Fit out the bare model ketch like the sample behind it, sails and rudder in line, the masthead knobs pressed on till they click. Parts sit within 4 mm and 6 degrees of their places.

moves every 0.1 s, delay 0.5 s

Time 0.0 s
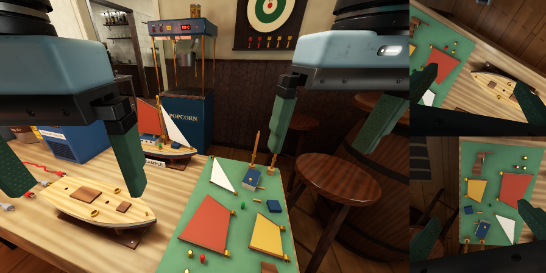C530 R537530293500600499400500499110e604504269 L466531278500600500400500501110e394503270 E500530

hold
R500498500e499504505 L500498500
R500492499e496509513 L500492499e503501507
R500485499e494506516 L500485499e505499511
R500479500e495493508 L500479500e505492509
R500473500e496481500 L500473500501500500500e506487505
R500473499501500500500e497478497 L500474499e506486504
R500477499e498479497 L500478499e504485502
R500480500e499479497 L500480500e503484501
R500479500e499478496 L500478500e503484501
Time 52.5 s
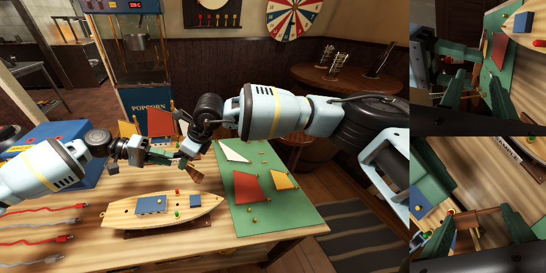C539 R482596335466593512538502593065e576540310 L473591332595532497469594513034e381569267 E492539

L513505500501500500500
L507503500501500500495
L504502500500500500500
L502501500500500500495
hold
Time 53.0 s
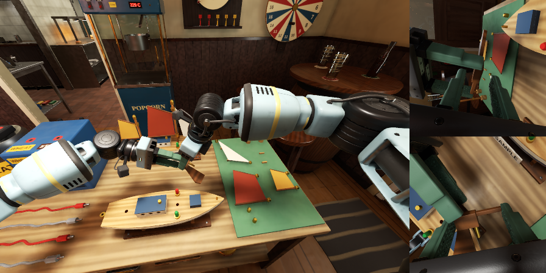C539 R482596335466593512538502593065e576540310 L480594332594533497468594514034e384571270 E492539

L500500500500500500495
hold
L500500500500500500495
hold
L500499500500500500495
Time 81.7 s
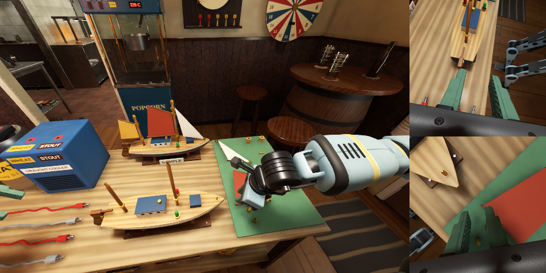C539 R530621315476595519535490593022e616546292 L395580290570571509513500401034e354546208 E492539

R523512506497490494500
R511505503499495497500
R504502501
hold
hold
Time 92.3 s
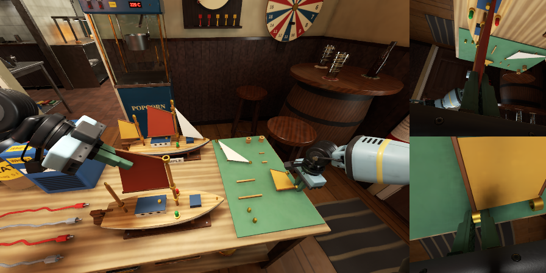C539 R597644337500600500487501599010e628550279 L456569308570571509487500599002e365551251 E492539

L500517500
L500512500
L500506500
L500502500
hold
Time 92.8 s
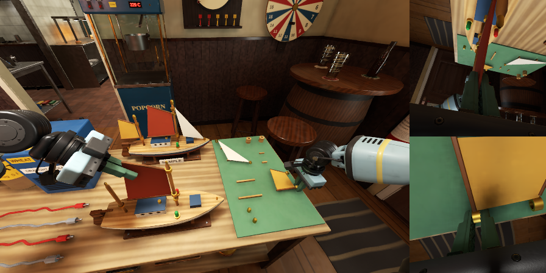C539 R597644337500600499487501599010e628550279 L456579308570571509487500599002e364555249 E492539

hold
L500501500500500500513
hold
hold
hold
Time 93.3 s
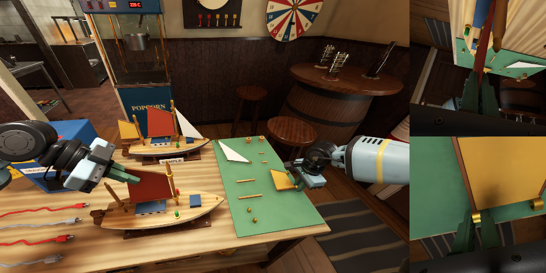C539 R597644337500600499487501599010e628550279 L456583308570571509487500599002e364557248 E492539

R500498500 L499498500
R500490500 L493492499
R498480500501499501500 L486485498
R489475498503497503500 L481478497e493488488
R477474497506493505500 L481473497500499499509e494486489
R464473496509488507500 L493464498498496498500e497486496
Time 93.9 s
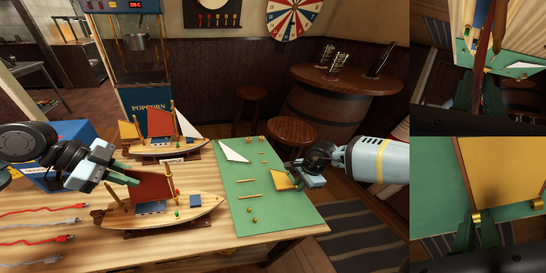C539 R597644337500600499487501599010e628550279 L456583308570571509487500599015e364557248 E492539

R455473493511485509500 L509459499495491497500e502487507
R450470493513484511500 L527462499492483494500e505487512
R450471492513484511500 L539473499488477491500e506486513
R452472493513485510500 L543484500487474489500e507484513
R456475494511486509500 L542494501487474490500
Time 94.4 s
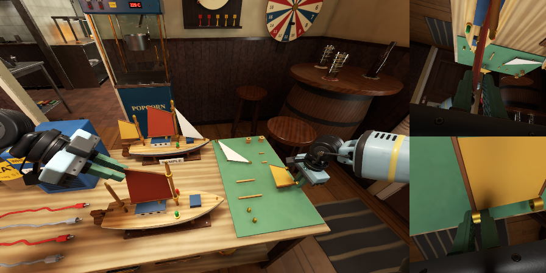C539 R592634337496600504482495598010e631547275 L449574307570571509486500599016e361553244 E492539

R460477493510487509500 L540499500488475490500
R462478494510488509500 L537500500489476490500
R464479494509488508500 L535500500489477491500
R462478494510488508500e497495505 L534504499489478491500e522499529
R460476493510487509500 L534510500488478491500e527513534
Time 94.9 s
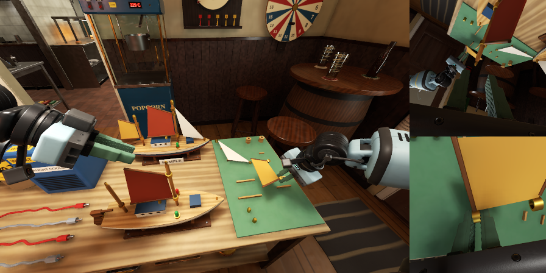C539 R567619333475594523458468585010e634545270 L463558306573565522456519588024e364545250 E492539

R457474492511486509500 L532514500489479491500e530525535
R453471491512485510500 L523514500493484493500e526528526
R450470489513484511500 L513514500496490496500
R450469489513484511500 L505508501498495498500
R455473490512486509500
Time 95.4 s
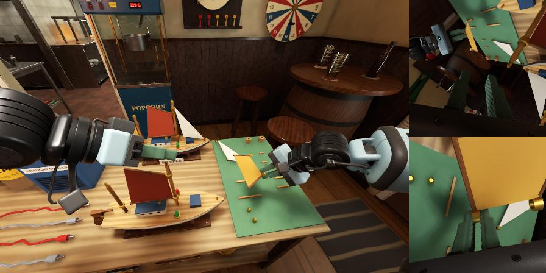C539 R546607329455584531447447566010e634543271 L483558306570559540430544556024e372542262 E492539

R467479493509489507500
R478486495505493505500
R490494498502497503500
R498499499501499501500
R501500500
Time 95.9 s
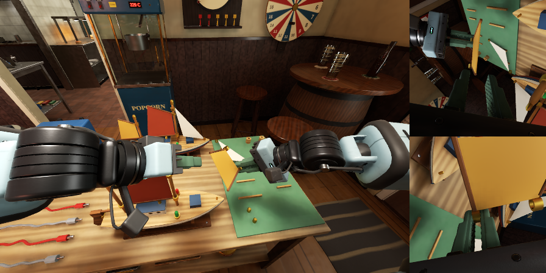C539 R521591324432566532445425536010e629542278 L493565306564558550424557532024e383552274 E492539

hold
L502501501
L507506505
L513511509499500500500
L515514512
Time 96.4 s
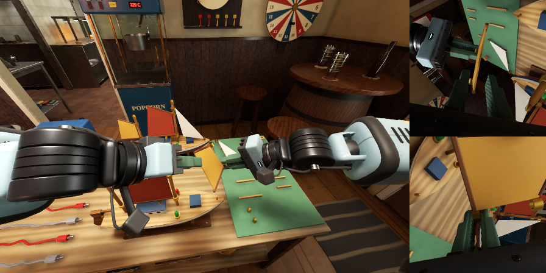C539 R511585322424557530447418523010e625542282 L493565306564558550424557531024e383552273 E492539

L515513511
L511510508
L506506505500500500493
L503503502
hold
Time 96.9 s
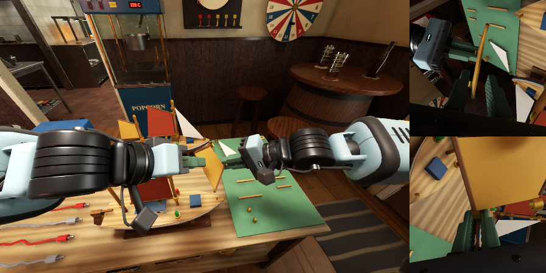C539 R511585322424557530447418523010e625542282 L496567308564558549424557531024e386554276 E492539

L500500501500500500493
hold
L500500500500500500497
L500500500
L500500500500500500497
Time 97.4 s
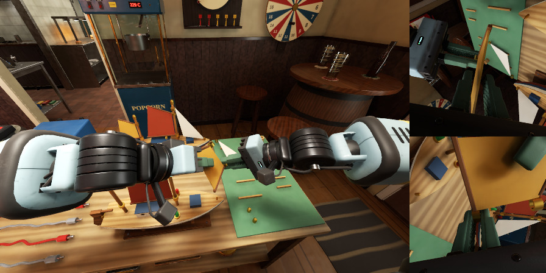C539 R511585322424557530447418523010e625542282 L501572312565559549424558531017e391557279 E492539

hold
hold
R500500500500500500513
hold
L500500500500500500504
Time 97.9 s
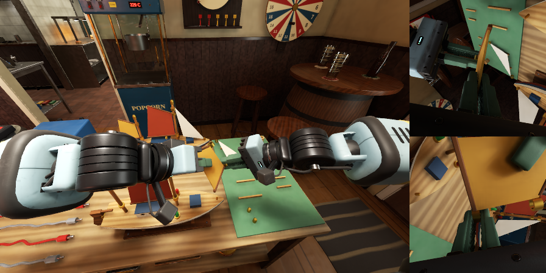C539 R511585322424557530447418523010e625542282 L501572312565559549424558531004e391557279 E492539

hold
R502499499
R509493496
R517491497499501499500e512492485
R524499506495506496500e510493487
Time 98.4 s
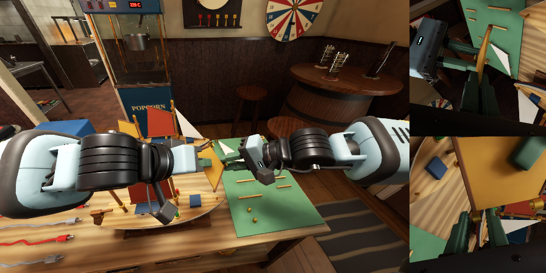C539 R511585322424557530447418523023e625542282 L501572312565559549424558531002e391557279 E492539

R528512518491511493500e505496493 L499497498501501500500
R528524531487516490500 L495490494502503501500
R528533538484519488500 L489483489503505502500
R528538539483520487500 L483476481504509503500
R528535538484520487500 L479467476506512504500
R528535537484520487500e478497523 L477463474506513505500
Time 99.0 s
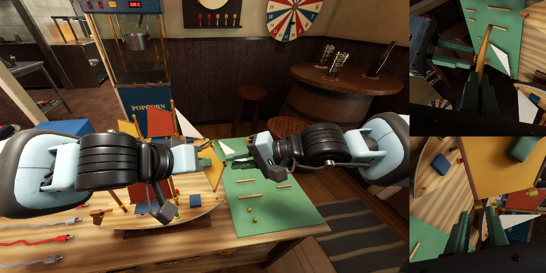C539 R517582322426560531446420527023e629539277 L501571312564559549424557531002e391557279 E492539

R528535537485519487500e474499525 L473465474507514506500
R527536536485519487500e472503525 L466470476508516507500
R526537534485519488500e468507526 L461476480508518507500
R525538533486518489500e464509526 L459484486508518506500
R524539531487517489500e461515525 L461492491508516506500
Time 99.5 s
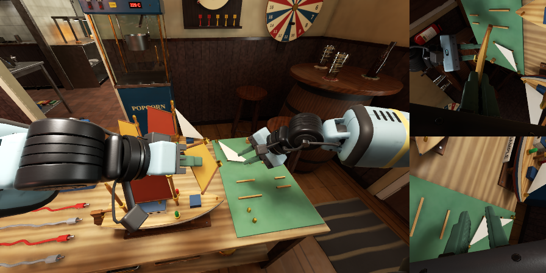C539 R532600341452582531447445564023e623540284 L494562305568558545427552544002e383550273 E492539

R522538528488515490500 L466498495507513505500
R519535525489514491500 L469502497505512505500
R515527519491511493500 L462506500506514506500
R510518513494507495500 L454509503508516506500
R505509507498503497500 L451514506508516506500
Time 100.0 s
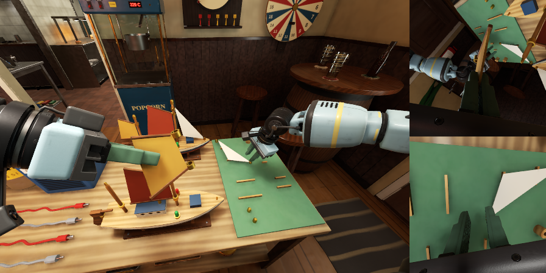C539 R547619360482597516466478591023e607541298 L476547293572561533438535571002e367542256 E492539

R501503503 L453518510508515506500
L455521514507513506500e494504481
L457524517507512506500
L459524517506512505500
L463522515505511504500
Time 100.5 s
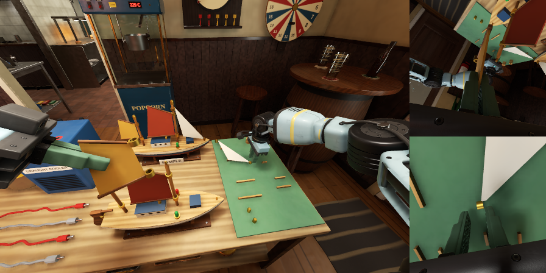C539 R556636372498600499485500599023e587553307 L456549292573564522457520588002e359547239 E492539

L472517512504508504500
L482512508503505503500
L491506504
hold
hold
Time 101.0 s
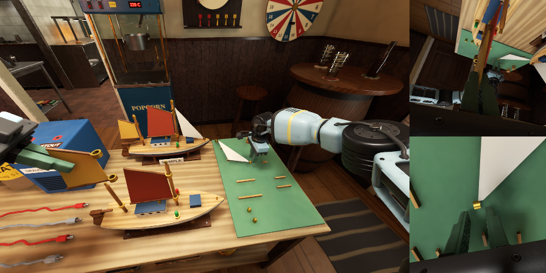C539 R556636372499600500486500599023e587553307 L432559299571569512479505598002e357550231 E492539

L500500500501500500500
hold
L500500500500500500500
R500501500
R500506500 L501505500
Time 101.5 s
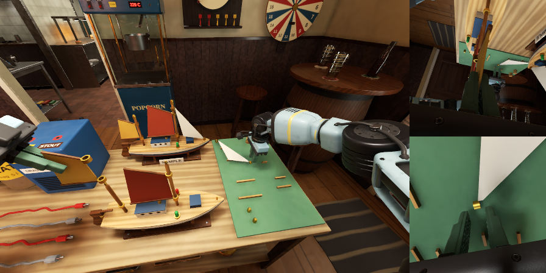C539 R556636372499600500486500599023e587553307 L423565303570571509487500599002e357552231 E492539

R500512500 L501510500
R500515500 L500512500
R500514501 L499512500
R500511500 L500513499
R500507500500500500493 L500515500
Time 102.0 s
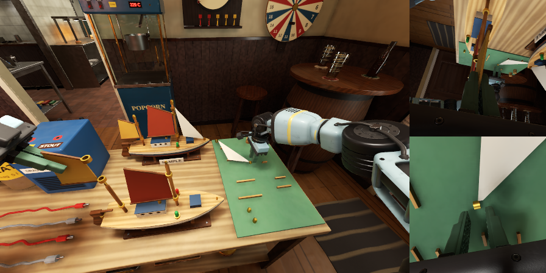C539 R556637372499600500486500599023e587553307 L423565303570571510487499599002e357552231 E492539

R500504500 L500520500
R500503500 L500526500
R500501500500500500494 L500526500
L499524500
R500500500500500500497 L499520500
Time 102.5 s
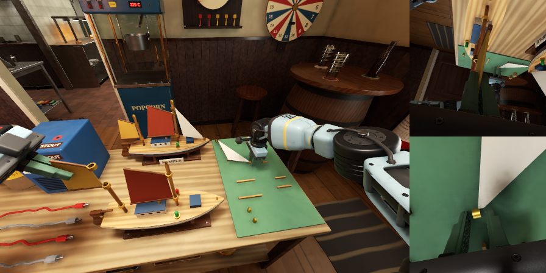C539 R556643372499600500486500599023e584558307 L423572303570571510487499599002e356553229 E492539

L500516500
L500514500
R500500500500500500497 L500515500e500500499
L500517500
L500517500
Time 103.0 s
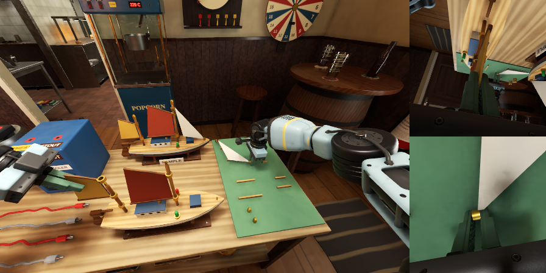C539 R556644372499600500486500599010e584559307 L423585303570571510487499599002e356556227 E492539

L500514500
L500508500
L500504500
hold
hold
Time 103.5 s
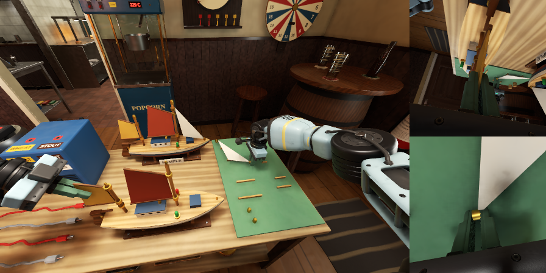C539 R556644373499600500486500599010e584559307 L423593303570571510487499599002e356557226 E492539

L500500500500500500513
hold
L500500500
hold
R500495500 L496496499
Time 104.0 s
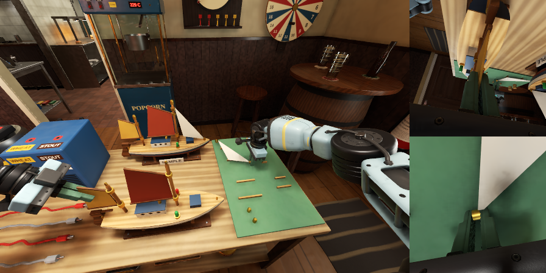C539 R556644373499600500486500599010e584559307 L423596303570571510487499599002e356559226 E492539

R500486500 L489489498
R500477500 L483481498499500500500
R500472499 L481475498499500501500
R499466498501499501500 L492469499497498502500
R498459496502497502500 L510465502493496503500
R498453495503496502500e520469493 L526461504491495503500
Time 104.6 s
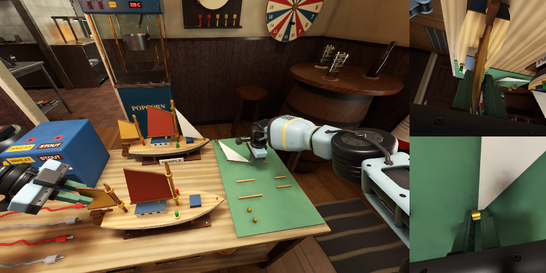C539 R556644372499600500486500599010e584558307 L422596303570571510487499599015e356558225 E492539

R498449495503496503500e519468492 L532459505490494504500e509493536
R496449491505494504500 L533458505489493505509e511489539
R492452485508490507500 L535459505488493505500e515487544
R490460478511485510500 L539464506487492505500e519486546
R488471473514482512500 L543469507485491505500e525483549
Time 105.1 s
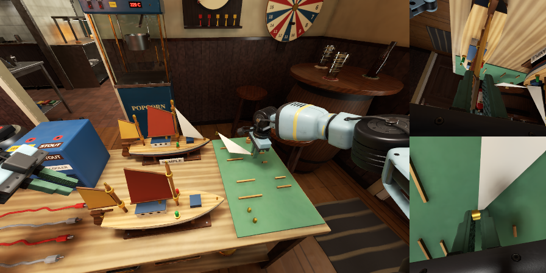C539 R556627372498600501484498599010e591548306 L418582303568573508484504599015e356555226 E492539

R486480472515480513500 L546475507484490506500e529481548
R485490471515480513500 L547485507484490506500e532482544
R485494471515481513500 L544492507486491505500
R485497471515481512500 L537497505488493504500
R486503470514481512500 L535503505488493505500
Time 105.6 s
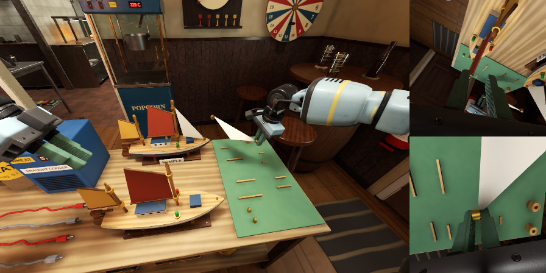C539 R553602365486598513469483594010e607534297 L436560305560580500470523593024e363549248 E492539

R485506469515481513500 L542506506486491506500
R486515469515480513500 L548512507485490506500e538493529
R487525469515480513500 L550518507484490506500e540498527
R488534473513484511500 L547525507484490506500e540503524
R491539480509488508500 L544530506485491505500e538507520
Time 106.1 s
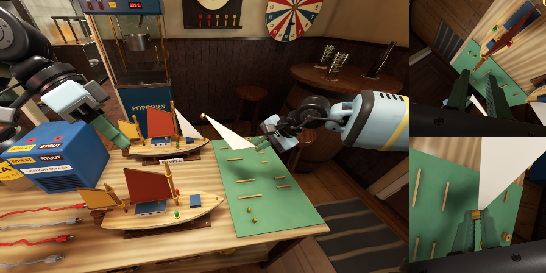C539 R545596349457585530447449568010e625538282 L459553309553584487453542578024e379542270 E492539

R494538487506492505500 L541533506487492505500
R497529493504496503500 L539533505488492505500
R499517496502498501500 L533529504490493504500
L523521503493495503500
L513512502496497501500
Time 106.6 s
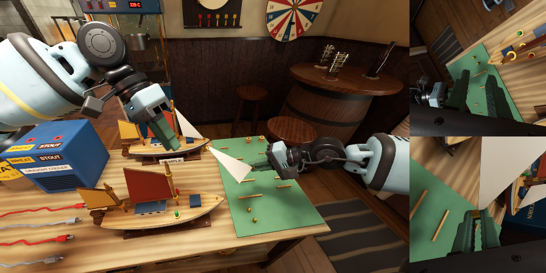C539 R538605333429563531445423532010e634549270 L484560312546584471435554554024e399539285 E492539

L505505501498499500500
hold
hold
L504507496500499500500
L508515493499498499500
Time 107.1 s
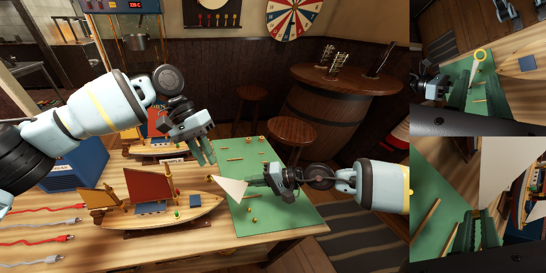C539 R536618329423557529447418522010e634555270 L502576314543581460425557533024e417546291 E492539

L510519490
L510519490
L509514492e501504500
R500500500 L505509496500500500493
L502504498
